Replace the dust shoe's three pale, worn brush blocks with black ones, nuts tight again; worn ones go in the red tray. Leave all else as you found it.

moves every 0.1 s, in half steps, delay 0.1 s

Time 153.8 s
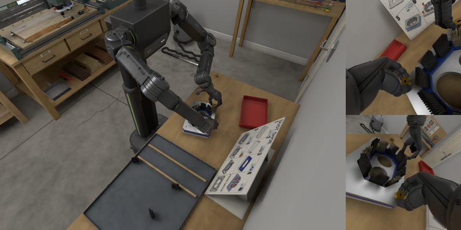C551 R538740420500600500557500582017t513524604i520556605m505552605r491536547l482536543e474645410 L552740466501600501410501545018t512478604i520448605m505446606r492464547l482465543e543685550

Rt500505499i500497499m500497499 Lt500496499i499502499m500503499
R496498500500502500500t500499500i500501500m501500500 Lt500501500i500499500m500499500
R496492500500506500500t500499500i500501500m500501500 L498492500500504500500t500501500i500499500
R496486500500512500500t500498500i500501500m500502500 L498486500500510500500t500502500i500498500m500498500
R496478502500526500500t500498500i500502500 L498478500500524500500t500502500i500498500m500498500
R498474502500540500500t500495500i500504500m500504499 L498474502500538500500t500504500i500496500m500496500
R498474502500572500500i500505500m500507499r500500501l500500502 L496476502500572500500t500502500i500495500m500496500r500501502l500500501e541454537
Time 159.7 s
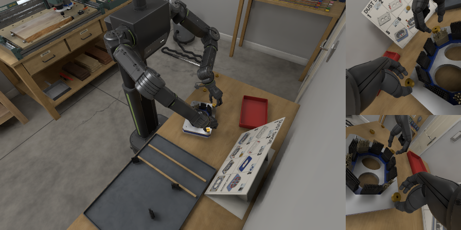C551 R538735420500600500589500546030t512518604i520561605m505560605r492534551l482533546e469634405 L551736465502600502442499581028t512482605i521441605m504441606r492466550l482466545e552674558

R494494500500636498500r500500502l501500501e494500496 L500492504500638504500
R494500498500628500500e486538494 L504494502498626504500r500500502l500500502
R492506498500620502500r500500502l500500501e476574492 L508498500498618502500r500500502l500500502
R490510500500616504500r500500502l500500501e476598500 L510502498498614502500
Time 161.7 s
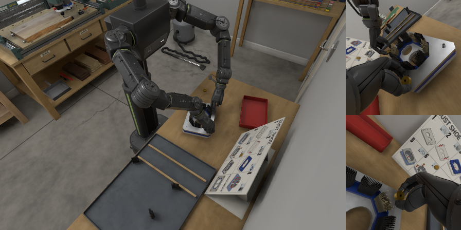C551 R537740420500600500591500459017t513523604i520554606m505552605r492534555l482533549e462648403 L551740466503600503528497596017t513476604i520447605m506446605r492466553l483467548e560659552

R500498502500400500500t501514496i498489497m500493497l500500498 L496498500494400500500t502483495i498509497m499510496r500500498l500500498
R500498504502402498500r500500498l500500498 L500496500494398498500r500500498l500500498
R500496502502402498500t501515496r500500498 L502496500494396498500t505483495i499507498r500500498
R500494502502402498500i499490497r500500498l500500498e567462535 L502496502496396496500r500500498l500499498
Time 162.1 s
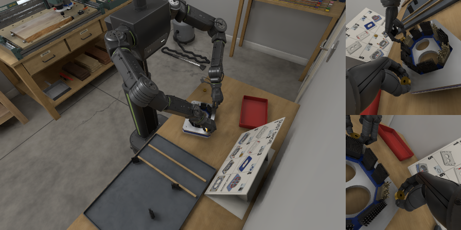C551 R537740420500600500599500510016t512524604i519553605m505551604r492534552l482533546e466641404 L551740466501600502478498597017t511477604i520449605m505447605r492467550l482467545e555670557

R500494500500402500500 L502498502496396496500
R498496500500400502500t503516495m500496498r500500498l500501498e535518527 L500498502498396496500e455560467
R494498500498404504500e524538524 L500498500498400498500r500499499l500499499
R494498500498420504500 L498498500498416498500
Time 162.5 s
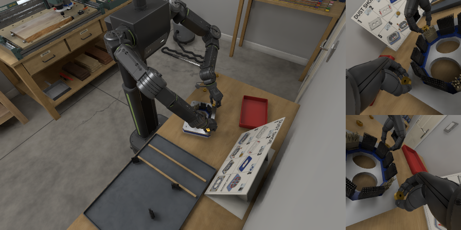C551 R538740420502600501581498559016t512523604i520553605m505550604r492533550l482534544e473640408 L551740466501600501431500572017t513477604i520448605m505447605r492467549l482466544e548679554

R494498500498442502500r500501498l500501499e510538516 L498498502500438498500
R494498500498466502500 L498498502500462498500
Rt501512496i499491497 Lt501482494m500508497r500499499
R496498500500494500500t501509497i499492497m500497499r499501499 Lt500485496i499506498m500507498
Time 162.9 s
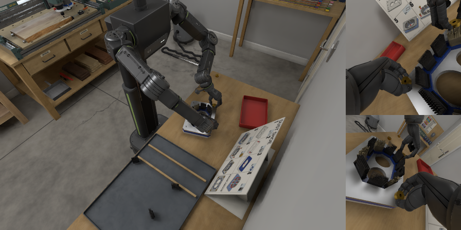C551 R538740420500600500559500581016t513524604i520554606m505551604r492534548l482535543e474645410 L552740466501600500411501546017t514477604i520448605m505448605r492466548l482465543e544683550

Rt501511497m500496499 Lt499487496i499505498m500506498
Rt502513496i498490497m500495498 Lr499499499
Rt502515496r500501499 Lt500488497
Rt501511497i499492498m500496498r500501500 Lt500491498i499504499m500505498r500499500
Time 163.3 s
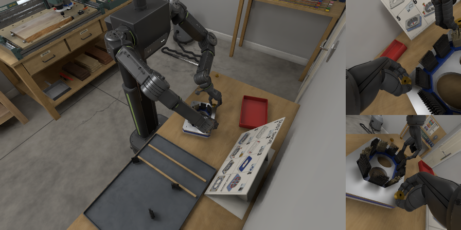C551 R538740420500600500557500582016t513524604i520554605m505551604r491535547l482535543e474645410 L552740466501600501410501544017t513477604i520448605m505447606r491464547l482465543e544683550

Rt500504499i500497499m500499499 Lt500497500i500501500m500502500r501500500
R496496502500502500500t500499500i500501500m500501500r500499500e496506498 L498498502500502500500t501500500i500499500m500499500
R496492502500506500500t500498500m500501500e492500494 L498492502500508500500t500501500i500499500m500499500r500501500
R496484502500514500500t500498500i500502500m500502500 L498486502500514500500t500501500i500498500m500498500
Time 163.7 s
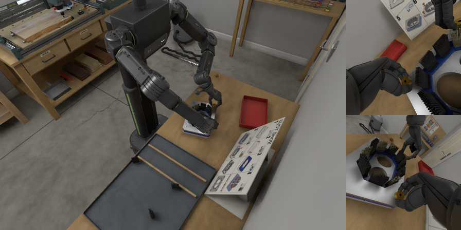C551 R538740420500600500558500582019t513522604i521555606m506553604r492535547l482535543e473645409 L552740466501600501410501544020t514479605i520447605m505446606r492464547l482465543e544683550

R498476500500526500500t500498500i500502500m500502500 L498478500500526500500t500502500i500498500m500498500
R498472502500544500500t500495500i500506499m500506500r500500501l500499501 L498474500500544500500t500504500i500496500m500496500
R498474502500574500500t500497500i500505499m500506500r500499503l500500502 L496474500502574500500t500503500i500496500m500495500r500500501l500500501
R496480502500604500500r500501504l500499503 L496480504502606502500t500501500r500501503l501502502e551434545
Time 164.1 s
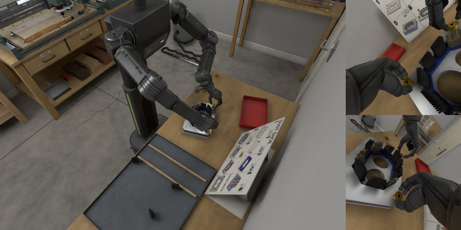C551 R538737420500600500570500572027t513519604i521560605m506557605r492535548l482535543e470640406 L551737465502600501418501558026t513482605i520443605m505443606r492465547l482465543e548680554

R494484502500626500500t500499500i499501500r500499505 L496484504502628502500i500498500m500498499l500501504e559416541
R494488500500636500500m500501501l501498504 L496490506502638504500t499499500m500500499r500501505l500501503e560402523
R492494500500632500500r500499503e500486500 L498492506500634504500r500500504e556400497
R492500500500626500500l500499503e488526494 L500494504498628504500r500500503l500500501e551396471
